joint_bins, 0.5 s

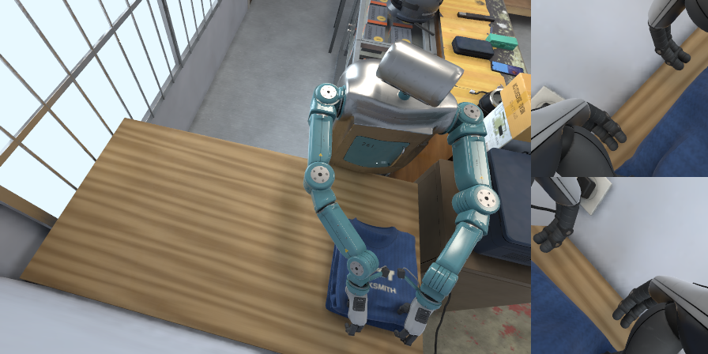R joints 92 5 -86 42 53 -53 45, 747 -73 68, 8 0 -100, 100 5 8, 46, tips 15 16 124, 21 77 125, 4 76 125. L joints 93 7 -86 41 62 -51 33, 744 86 67, 4 0 -100, -99 16 -4, 47, tips 15 -15 124, 21 -77 125, 4 -78 125. Torso joints 229. Base. Camera 838 -374 1045, -49 -4 -87, -15 99 4

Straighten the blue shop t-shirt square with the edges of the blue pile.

127 130 127 132 120 133 135 133 128 127 128 128 127 128 128 128 128 127 128 128 126 125 134 129 128 128 127 128 128 129 128 128 129 129 128 128 128 128
